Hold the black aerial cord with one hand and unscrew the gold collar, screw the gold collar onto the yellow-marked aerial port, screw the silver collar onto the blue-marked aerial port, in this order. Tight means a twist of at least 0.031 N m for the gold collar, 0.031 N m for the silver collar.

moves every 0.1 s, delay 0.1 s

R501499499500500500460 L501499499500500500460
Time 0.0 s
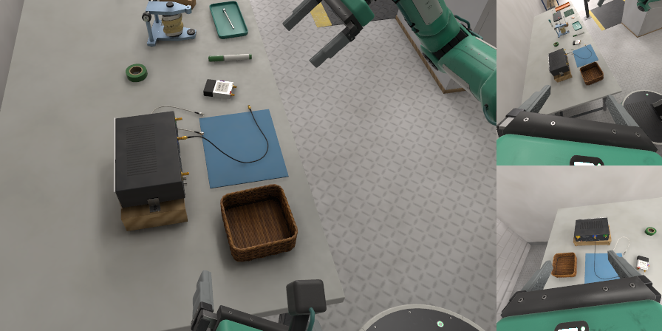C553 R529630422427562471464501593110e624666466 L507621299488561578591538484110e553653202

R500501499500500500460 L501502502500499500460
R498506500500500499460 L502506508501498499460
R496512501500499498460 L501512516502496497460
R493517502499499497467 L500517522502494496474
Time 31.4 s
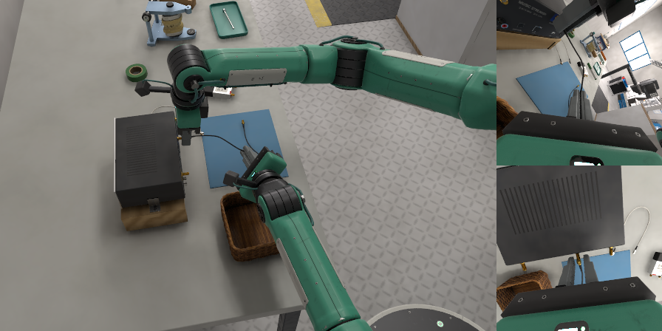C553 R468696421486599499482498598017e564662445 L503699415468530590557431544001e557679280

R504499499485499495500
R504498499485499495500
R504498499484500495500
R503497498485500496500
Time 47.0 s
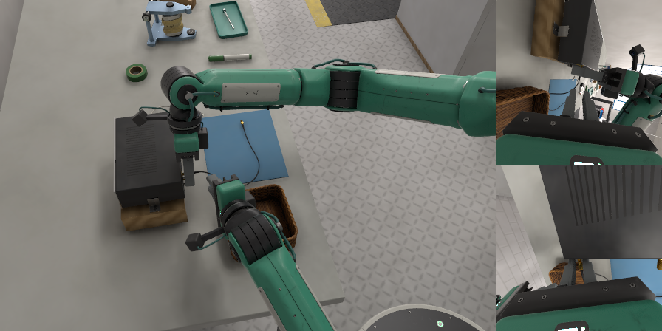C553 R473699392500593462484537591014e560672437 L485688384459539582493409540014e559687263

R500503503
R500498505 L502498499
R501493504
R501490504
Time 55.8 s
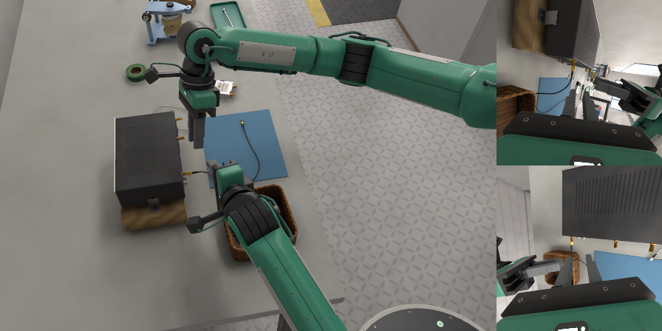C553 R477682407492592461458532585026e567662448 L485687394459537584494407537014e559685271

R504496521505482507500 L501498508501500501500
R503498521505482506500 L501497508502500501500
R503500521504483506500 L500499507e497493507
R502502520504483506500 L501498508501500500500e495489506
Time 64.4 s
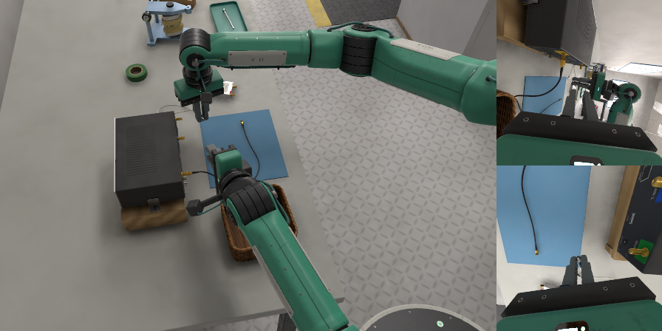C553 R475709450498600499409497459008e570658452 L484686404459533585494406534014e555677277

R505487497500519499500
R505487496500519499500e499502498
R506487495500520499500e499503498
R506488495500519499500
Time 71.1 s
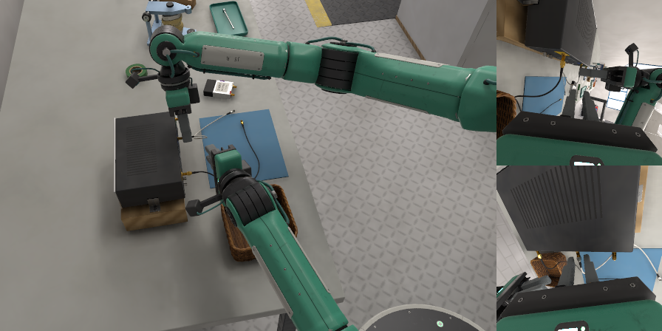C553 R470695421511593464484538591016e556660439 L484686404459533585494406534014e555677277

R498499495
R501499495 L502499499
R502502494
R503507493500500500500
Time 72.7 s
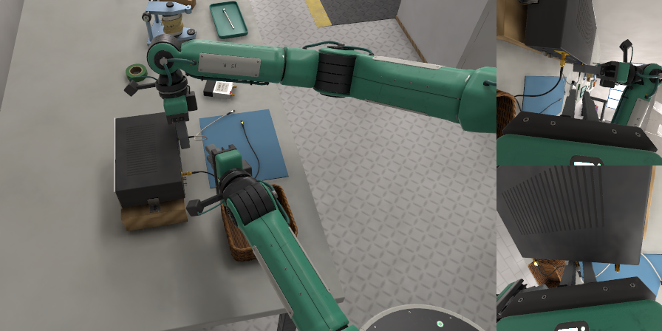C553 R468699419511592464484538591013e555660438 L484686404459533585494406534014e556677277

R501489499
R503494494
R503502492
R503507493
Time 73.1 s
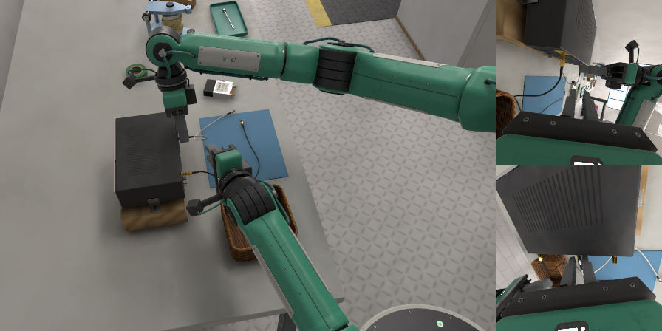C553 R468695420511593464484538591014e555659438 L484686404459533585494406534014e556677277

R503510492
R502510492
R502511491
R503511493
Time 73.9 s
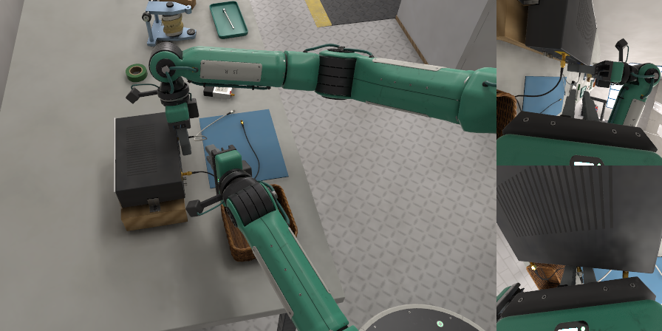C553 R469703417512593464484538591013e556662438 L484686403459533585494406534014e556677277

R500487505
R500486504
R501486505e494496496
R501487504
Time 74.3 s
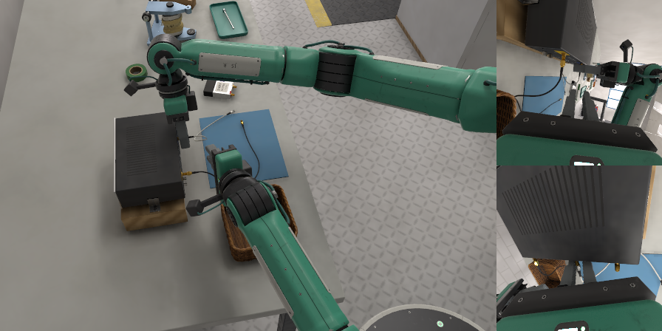C553 R468698420511592464484538591013e555660438 L484686404459533585494406534014e556677277

R502490499
R503494493
R503502492
R502508493
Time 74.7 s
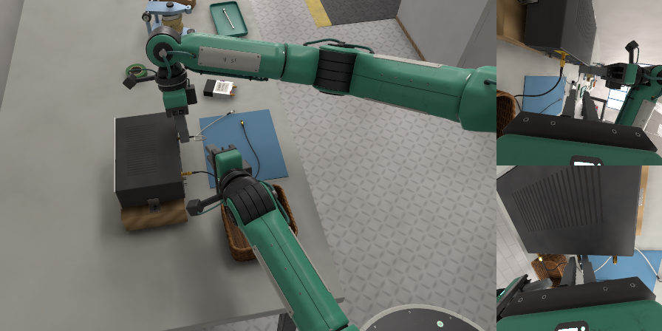C553 R469695420511593464484538591014e555660438 L484686404459533585494406534014e556677277

R502510492
R503511491
R503511492
R502511493
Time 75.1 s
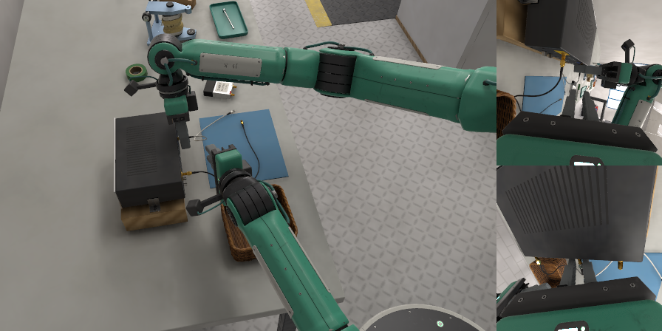C553 R469699418511593464484537591014e555661438 L484686404459533585494406534014e556677277

R501509497
R501505502
R500497505
R500489506
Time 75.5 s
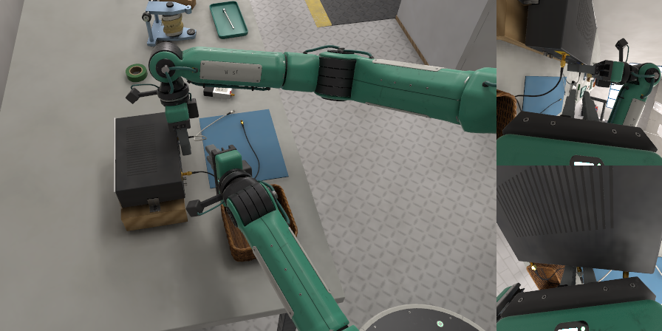C553 R469703417512593464484538591013e555663437 L484686403459533585494406534014e556677277

R501486505
R501486505
R500486505
R500487504
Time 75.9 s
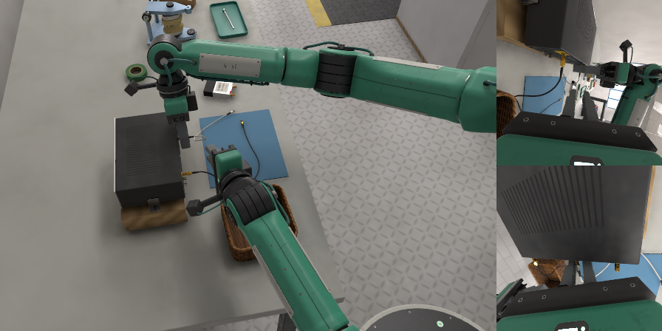C553 R468698420512592464484538591013e555661438 L484686404459533585494406534014e556677277

R501491503
hold
R502498500
hold
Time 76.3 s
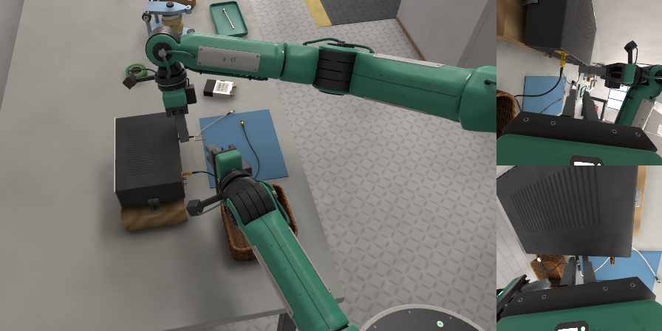C553 R468695421511592464484538591013e554659438 L484686404459533585494406534014e556677277

R501499500502500500504
R501500499508500504500
R501501499514500508500
R502501499516500509500
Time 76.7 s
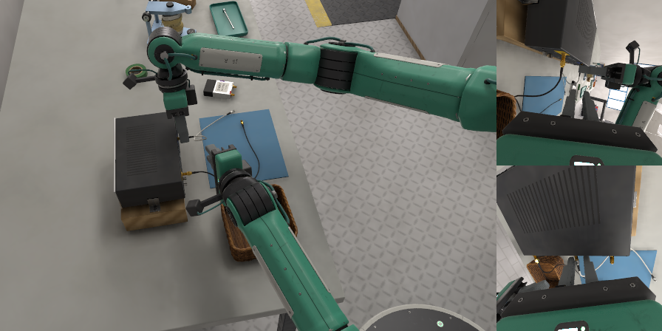C553 R468696421508595471483530594017e555659439 L484686404459533585494406534014e556677277

R502500499517500509500
R501499499517500509500
R501499498517500509500
R501499499517500509500
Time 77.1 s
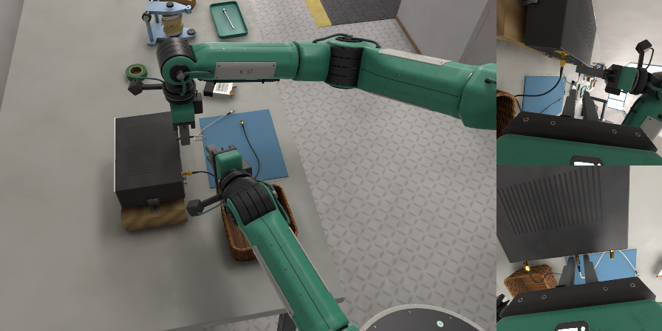C553 R468696421495600496481503598017e560659443 L484686404459533585494406534014e556677277

R502499499517500509500
R502499500517501509500
R502498500516501508500e501505499
R501498499510500505500
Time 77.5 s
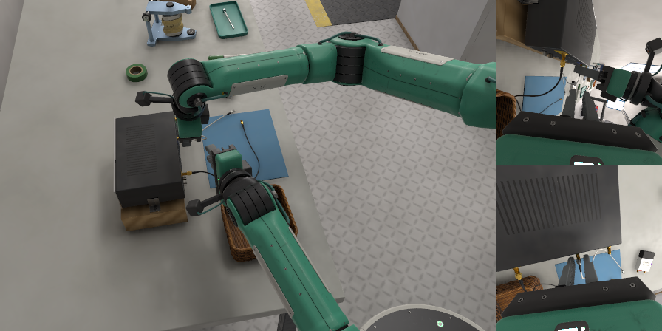C553 R468696421482596521483475595017e563659446 L484686404459533585494406534014e556677277

hold
hold
R501499499500500500483
hold
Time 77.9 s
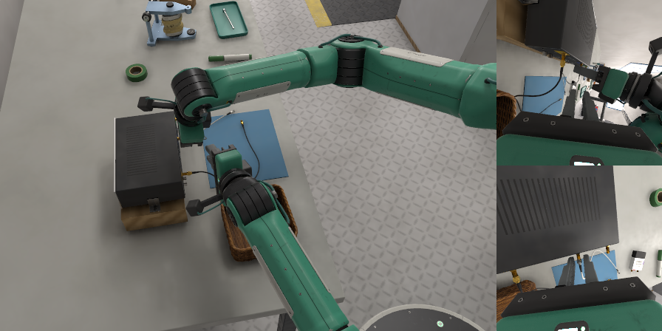C553 R468696421479594527484469594017e563660446 L484686404459533585494406534014e556677277

hold
hold
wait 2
R502499498493500498500
R502499497486500497500
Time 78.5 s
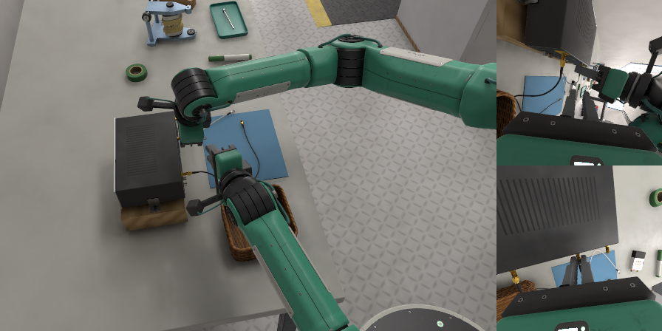C553 R468696421479594526484470594008e563660446 L484686404459533585494406534014e556677277

R502499497483500497500
R502499497484500497500
R502499497484500497500
R502499497485500498500
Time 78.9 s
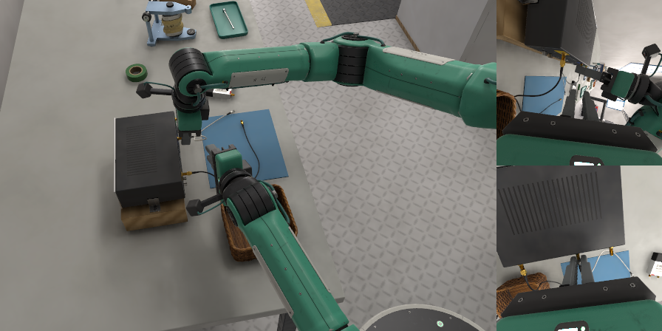C553 R468696421484599502483495598008e564660447 L484686404459533585494406534014e555677277

R502498497490500499500
hold
hold
R502498498493500498500
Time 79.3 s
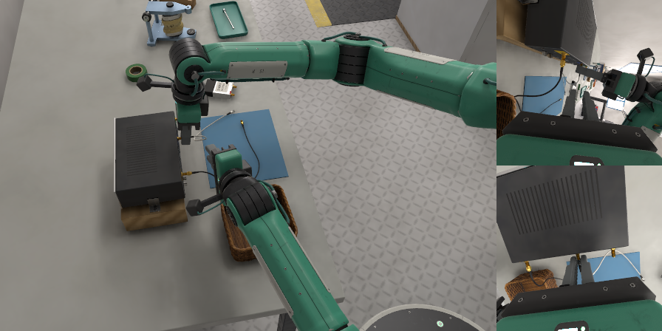C553 R468696421485598490483507598008e565661447 L484686404459533585494406534014e556677277

R502498497486500497500
R502498497483500497500
R502498497484500497500
R502498497484501497500
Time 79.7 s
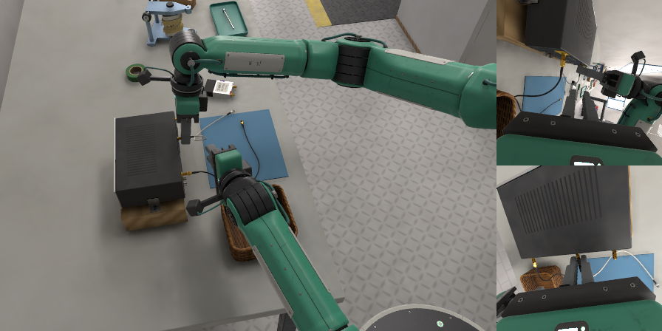C553 R468696420489595471483527595008e566662447 L484686404459533585494406534014e556677277

R502498497485501497500
R502499497491500499500
R502499498497500500500
hold
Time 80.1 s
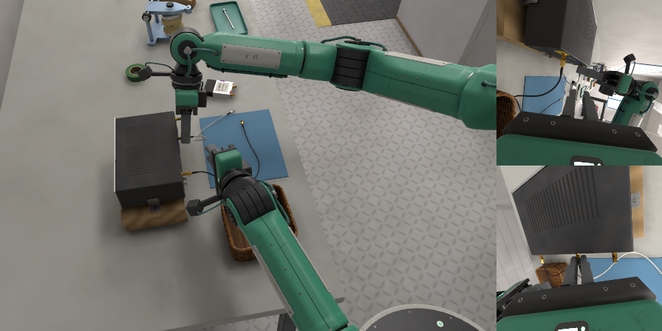C553 R468696420492589454484544588008e565664446 L484686404459533585494406534014e556677277

hold
R502499498494500499500
R502498497487500497500
R502498497484500497500
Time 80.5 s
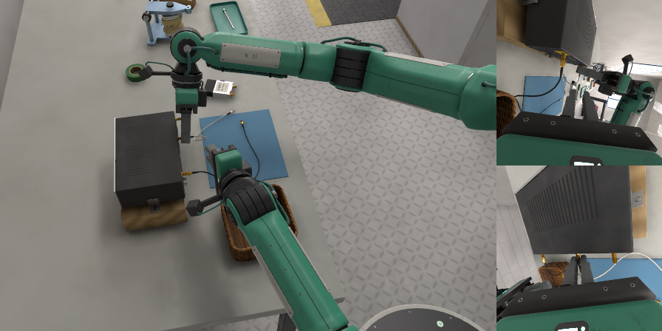C553 R469696419493585448485551585008e565664446 L484686404459533585494406534014e556677277

R502498497484500497500
R502498497483500497500
R502498497484500497500
R502498498491500498500
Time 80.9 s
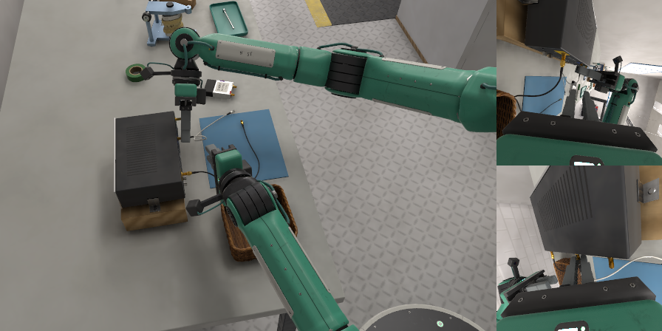C553 R469696419496572431487568572008e563666443 L484686404459533585494406534014e556677277

hold
R501498498500500500500
hold
R501498498500500500514
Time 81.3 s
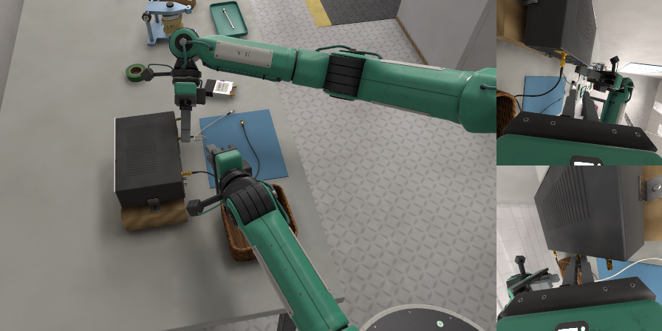C553 R469696419497566425488574566008e562667441 L484686404459533585494406534014e556677277

L503497497
R502498500 L505496494
R502497502 L506495491
R502494504 L508494490
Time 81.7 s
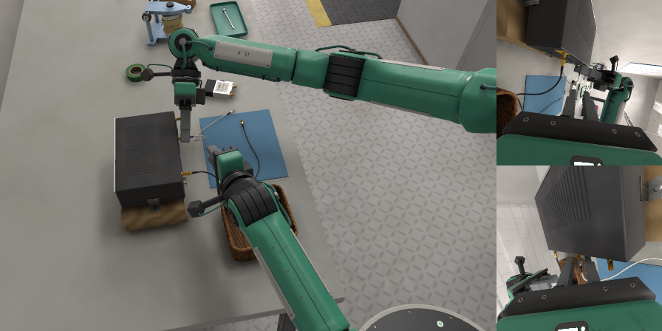C553 R469695419497566425488574566022e562667441 L485686402459533585494406534014e556678276

R503490506 L510492489
R505488508501501501500 L510492488
R506487510506502502500 L511492487
R508486510513504503538 L511492487
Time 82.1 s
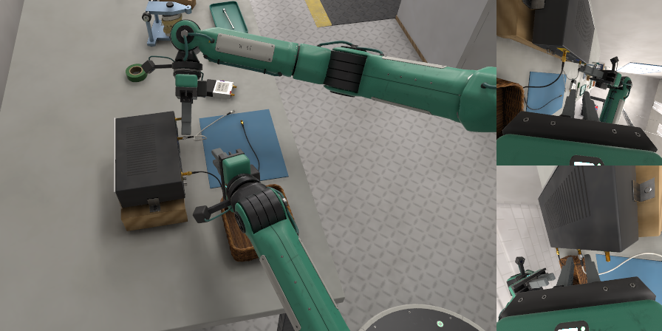C553 R470692422496567426489573567022e562665443 L488683398459533585494406534014e556681271

R509485507516505504500 L511492488
R511486505517505504500 L510492487500500500540e499502488
R512487504517505504500 L510492487500500500540e499502488
R512486502517505504500 L510492487500500500538e500503489
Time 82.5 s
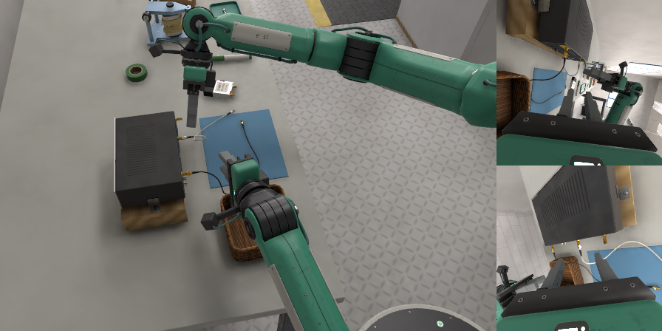C553 R473686426487583445491554584060e570662451 L493680392459533585494406534033e557683265

R513487500517505504500 L510492487e501504490
R513487499517506505500 L510491487e501503490
R514487498516505505500e511493509 L510492487e501503490
R514487497517505504500 L511492488e501503490
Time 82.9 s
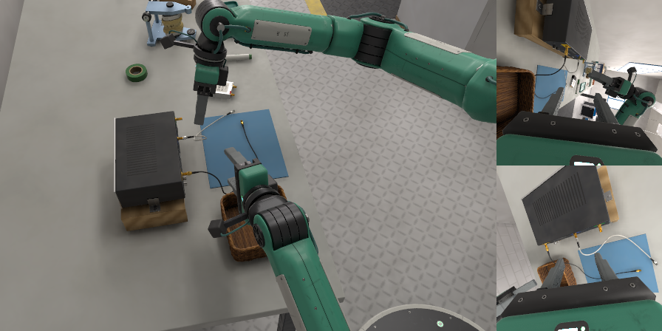C553 R477682426479592466495534594060e578657457 L496677388459534585494406534060e557685260

R514488497517505504500 L510493488e501503490
R513488497517505504500 L510492487e501502490
R513489497515505504500 L510493488e501502490
R512490496513505503500 L509493489e501501492
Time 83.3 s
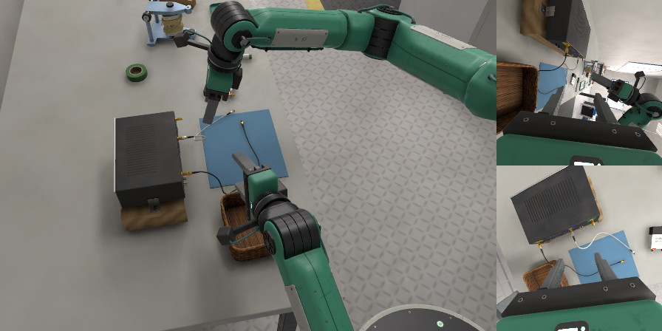C553 R484677425470595495502506600060e582653461 L500674382459534585494406534060e558687255

R510492497511503502500 L507494492e500501494
R507494497508502502500 L504496494e500500496
R504496498504501501500 Le500500498
L502498499
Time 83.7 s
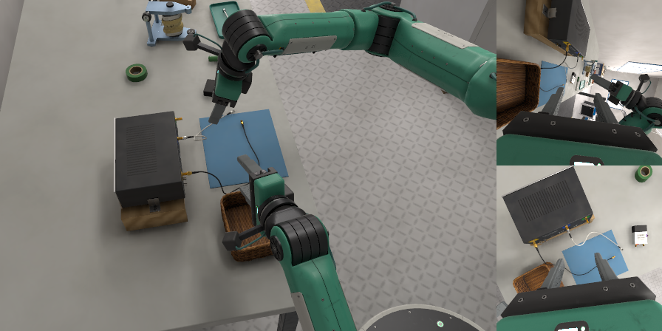C553 R487674424467594509506492600060e582651461 L502673379459534585494406534060e558688252

L502499499
hold
hold
hold
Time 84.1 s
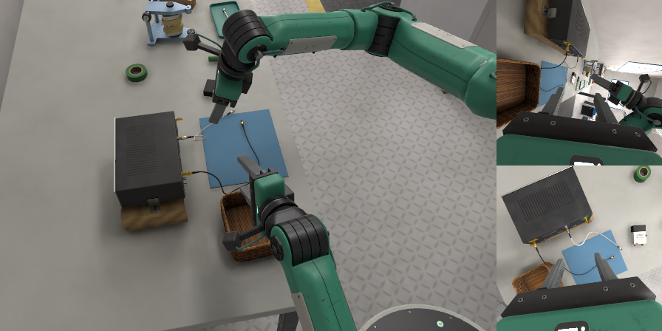C553 R487674424467594510507492599060e582651461 L502672379459534585494406534060e559688252

hold
hold
hold
hold
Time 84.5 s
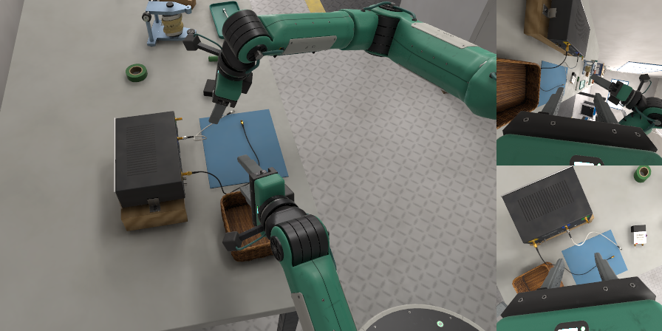C553 R487674424467594510507492599060e582651461 L502672379459534585494406534060e559688252

done
